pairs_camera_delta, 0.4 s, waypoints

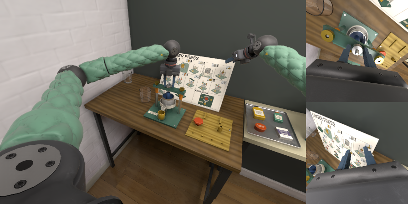R 465 -245 837, -18 4 98, 97 -15 19, 39. L 97 -104 847, 0 81 58, 97 13 -19, 38. Base. Head 41 35. Camera 610, 0 -81 -58

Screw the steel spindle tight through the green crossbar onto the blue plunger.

R: position x=+0 y=+0 z=+0 | L: position x=+1 y=+0 z=+0 rotation rx=-0.2 ry=-42.0 rz=-30.0 | base forward=+0 left=+0 turn_left=+0.0
